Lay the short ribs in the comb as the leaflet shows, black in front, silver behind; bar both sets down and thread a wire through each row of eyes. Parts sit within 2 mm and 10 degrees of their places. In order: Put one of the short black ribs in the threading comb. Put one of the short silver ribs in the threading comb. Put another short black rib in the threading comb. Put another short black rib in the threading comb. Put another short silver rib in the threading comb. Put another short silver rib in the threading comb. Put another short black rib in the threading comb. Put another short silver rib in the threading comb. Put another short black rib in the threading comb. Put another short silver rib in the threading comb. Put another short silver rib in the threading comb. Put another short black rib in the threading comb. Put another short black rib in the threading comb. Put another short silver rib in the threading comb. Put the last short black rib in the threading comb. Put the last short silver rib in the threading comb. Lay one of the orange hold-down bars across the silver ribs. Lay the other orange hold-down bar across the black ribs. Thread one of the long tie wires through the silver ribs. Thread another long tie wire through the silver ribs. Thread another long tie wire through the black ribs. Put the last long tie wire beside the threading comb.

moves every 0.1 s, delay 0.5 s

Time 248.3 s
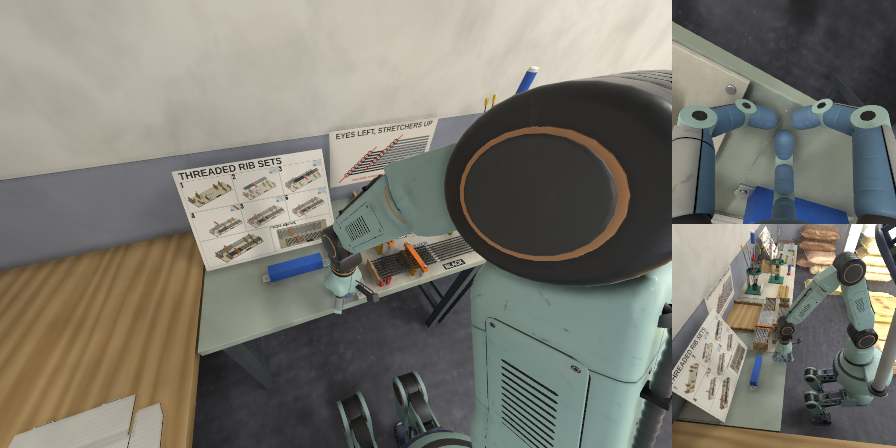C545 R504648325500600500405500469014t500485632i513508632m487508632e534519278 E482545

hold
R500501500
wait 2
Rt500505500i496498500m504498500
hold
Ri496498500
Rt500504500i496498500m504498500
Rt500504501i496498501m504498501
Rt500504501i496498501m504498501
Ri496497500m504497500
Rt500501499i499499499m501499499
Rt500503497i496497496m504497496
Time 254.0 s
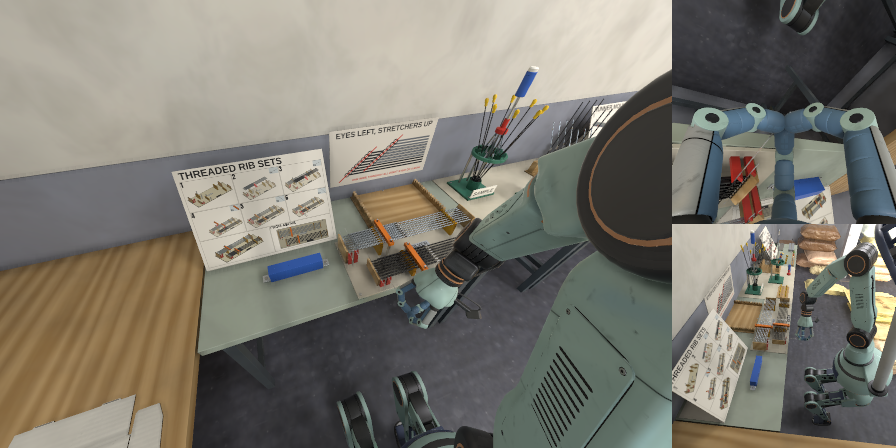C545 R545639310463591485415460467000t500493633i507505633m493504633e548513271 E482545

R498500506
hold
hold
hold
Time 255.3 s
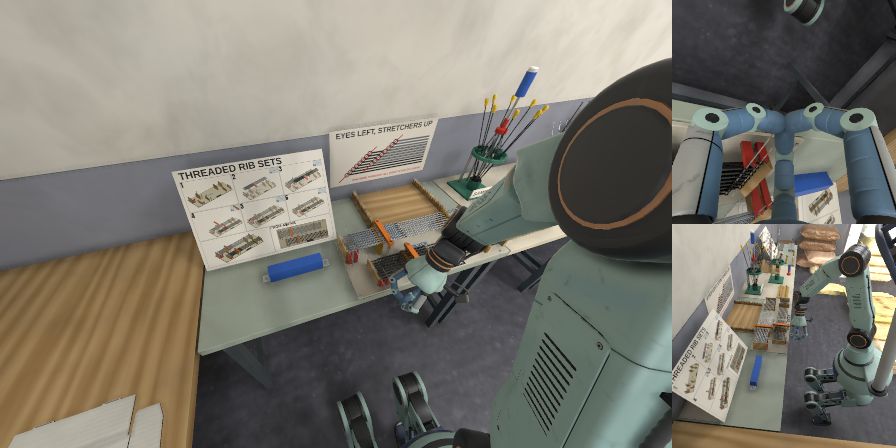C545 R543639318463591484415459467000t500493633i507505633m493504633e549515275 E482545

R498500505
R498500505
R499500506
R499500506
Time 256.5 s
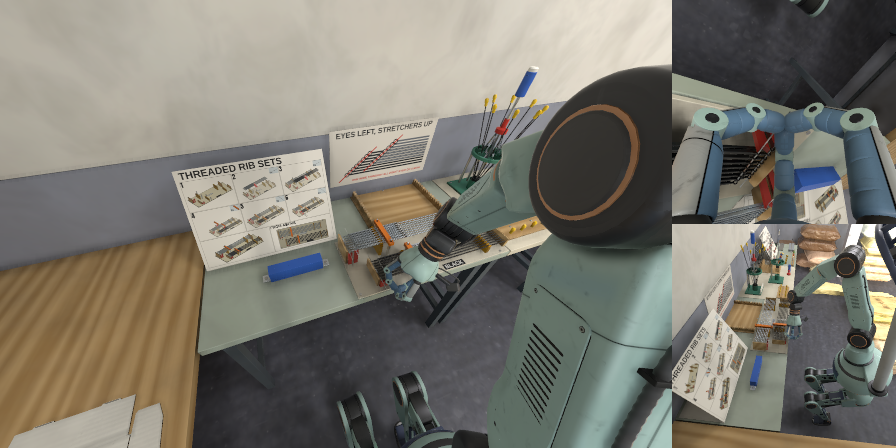C545 R540639325463591484415459467000t500493633i507505633m493504633e549517279 E482545

Rt500502498i497498497m503498497
Rt500498499i501500499m499500499
Rt500495500i504502500m496502500
hold
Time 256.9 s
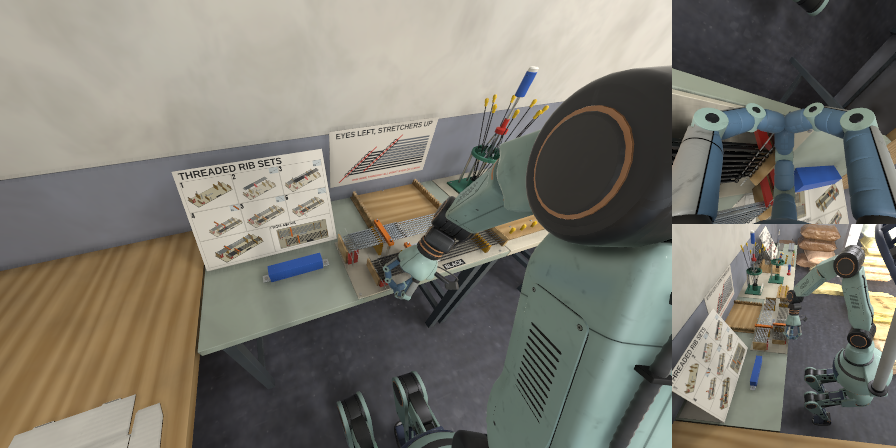C545 R540639326463591484415459467000t500493633i507505633m493504633e549517280 E482545

hold
R500500499
R502500491
R502500482500501500500
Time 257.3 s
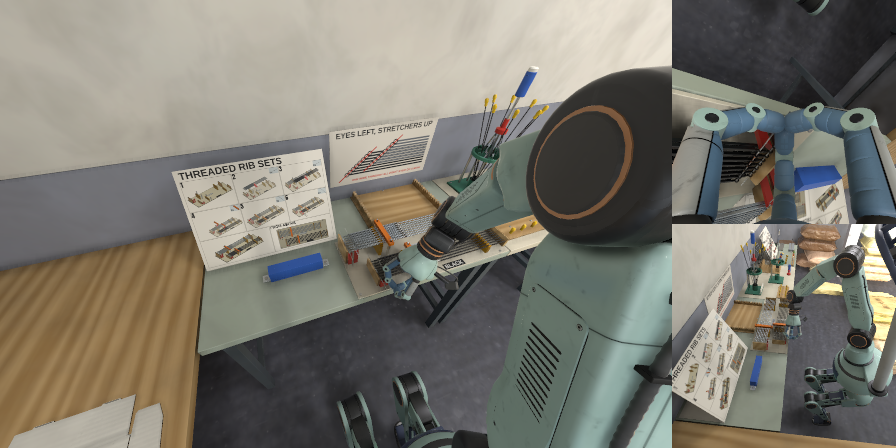C545 R540639326462591484415459467000t500492632i507504632m493504632e549518280 E482545

R497501482501503500500
R491502488501505499500
R491502499
R493501509500501500500
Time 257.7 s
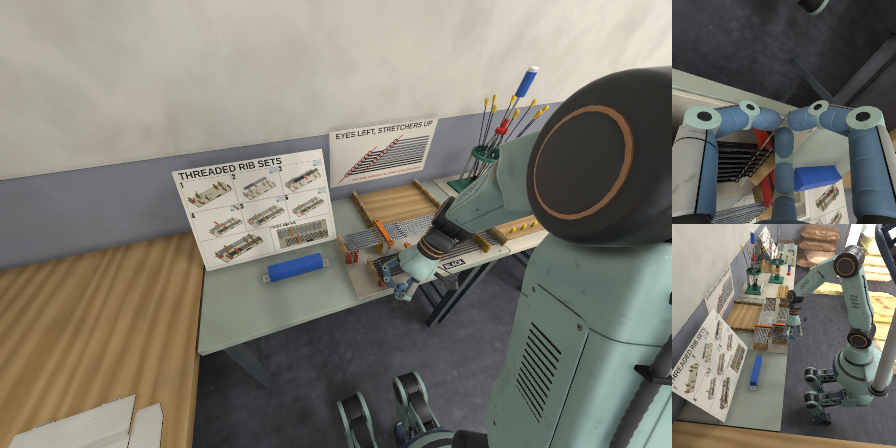C545 R540639326462591484415459467009t500488633i511506633m489506633e549517280 E482545

R495501514
R495500514
R497500510
R498500506
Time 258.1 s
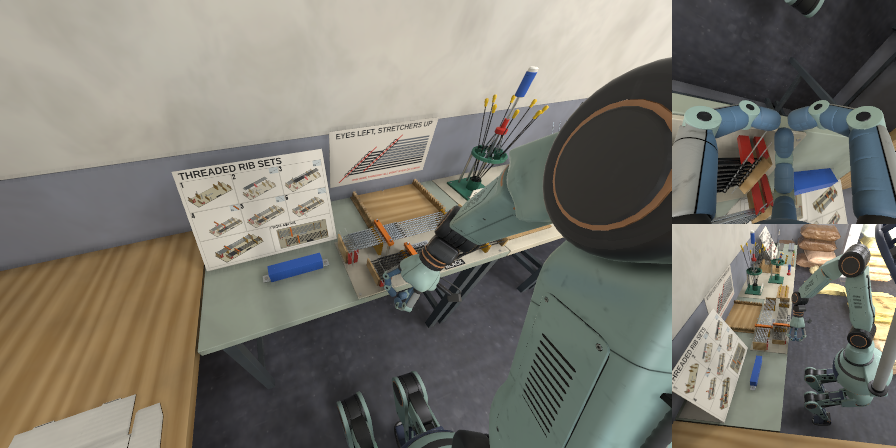C545 R539640319462592487413460470009t500488633i511506633m489506633e548515275 E482545

R499500503
hold
hold
hold
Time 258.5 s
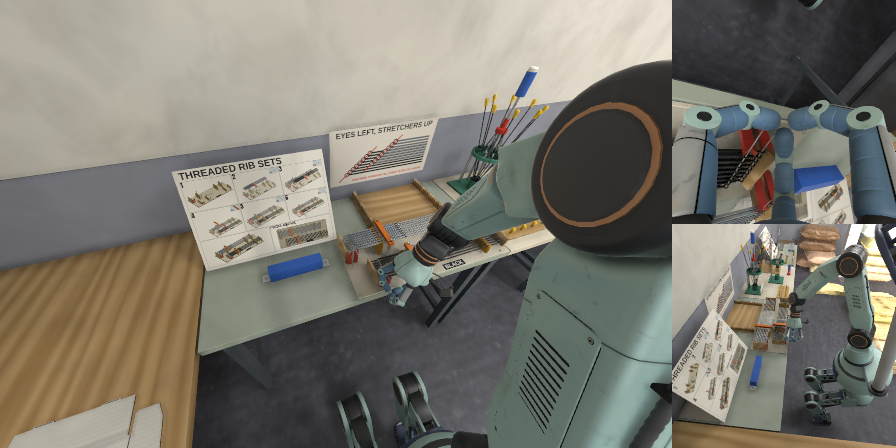C545 R536640324462592487413460471009t500488633i511506633m489506633e548516278 E482545

hold
R503490491t500494500i505503500m495503500
R506479483t500482500i515509500m485509500
R506470481501501498500t500479502i518510502m482510502
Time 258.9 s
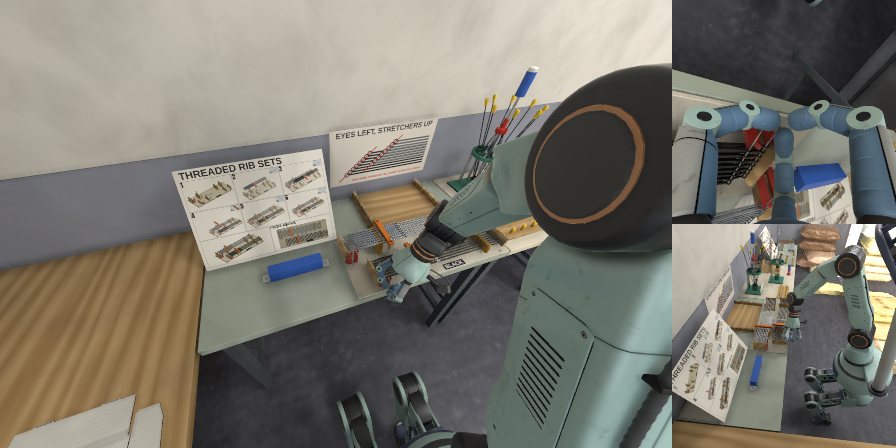C545 R536640326462592487413460471009t500488633i511506633m489506633e548517279 E482545

R504465484501500495500
R502467489502500490500
R501471493504500486500
R500473494505500485500
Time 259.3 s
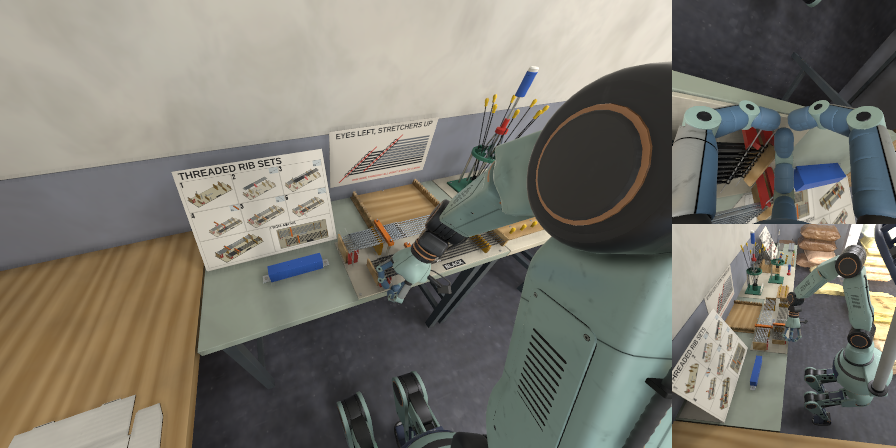C545 R536638324462592487413460471011t500487633i511507633m489507633e547516276 E482545

R500472495505499484500
R500473495504499484500
R500475496504500486500
R500484497503500491500
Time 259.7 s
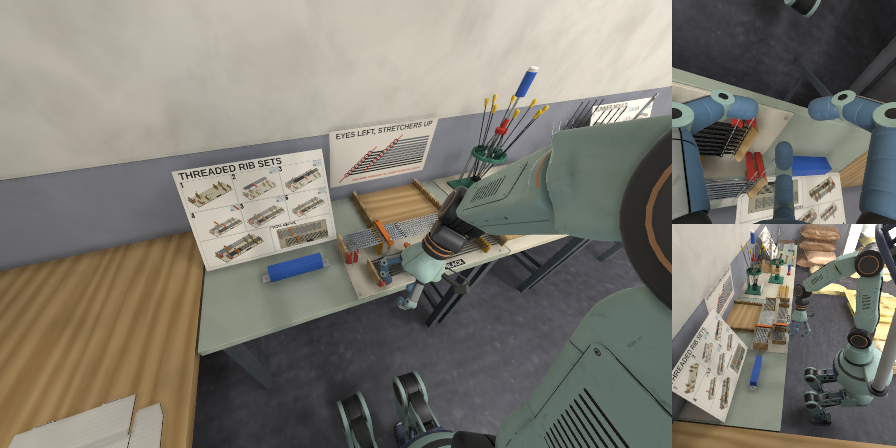C545 R538625318470595490410468471050t500466635i528516634m472516634e545510259 E482545

hold
hold
hold
R500500500
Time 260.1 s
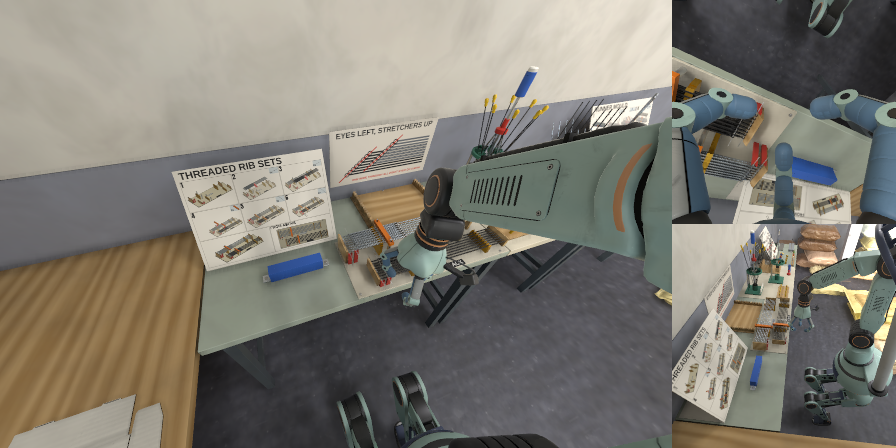C545 R539613315493600497405492469052t500466635i529517634m471517634e546508242 E482545

hold
hold
hold
hold
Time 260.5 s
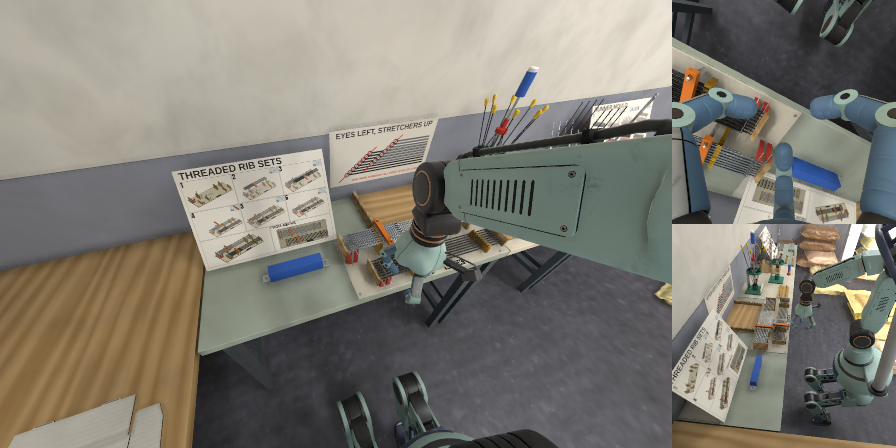C545 R539609315501600500405501469052t500466635i529517634m471517634e548508238 E482545

hold
hold
hold
hold
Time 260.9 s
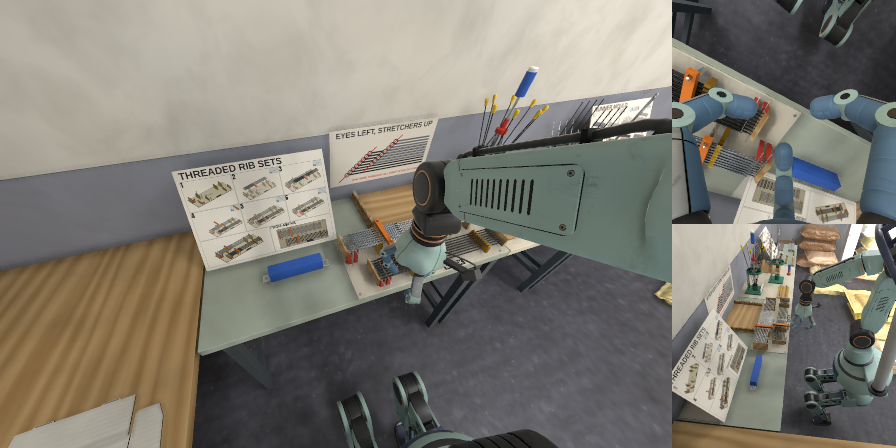C545 R539609315501600500405501469052t500466635i529517634m471517634e548508238 E482545

hold
hold
hold
hold
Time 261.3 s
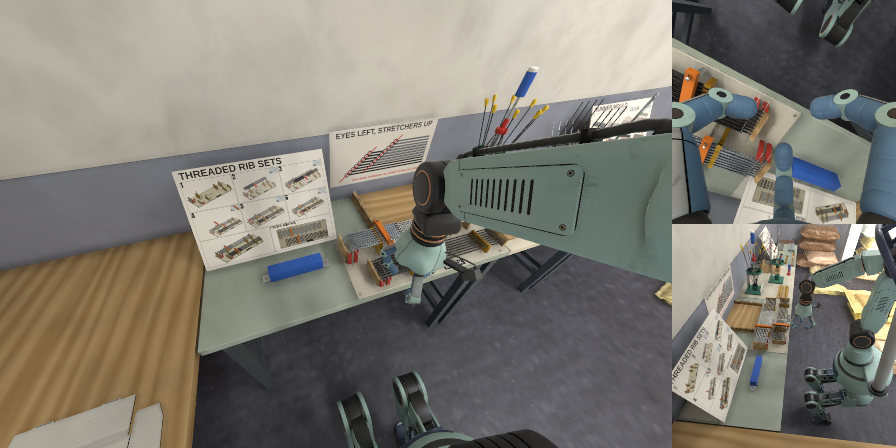C545 R539609315501600500405501469052t500466635i529517634m471517634e548508238 E482545

done
